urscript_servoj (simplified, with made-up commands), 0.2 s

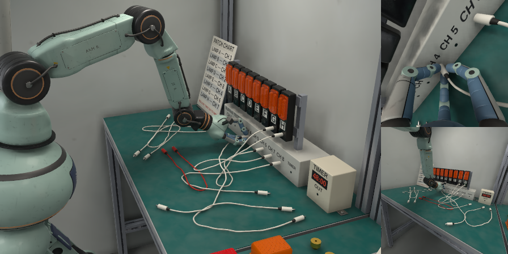R joints -14 62 93 28 -47 160, 682 102 34, 87 -12 -47, -48 -9 -87, 11, tips 0 -16 144, 11 5 146, -10 5 146. Torso joints 280. Base. Camera 23 -1136 681, 32 86 -40, 94 -35 -2
servoj([-0.2521, 1.0844, 1.6217, 0.4949, -0.8149, 2.7921])
rq_move(236)
set_thumb([0.000, -0.016, 0.144])
set_index([0.011, 0.005, 0.146])
set_middle([-0.010, 0.005, 0.146])
set_torso([0.280])
set_base([0.000, 0.000, 0.0000])

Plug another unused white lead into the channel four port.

servoj([-0.2520, 1.0842, 1.6251, 0.4940, -0.8162, 2.7937])
rq_move(226)
set_thumb([0.000, -0.019, 0.144])
set_index([0.013, 0.007, 0.146])
set_middle([-0.012, 0.007, 0.145])
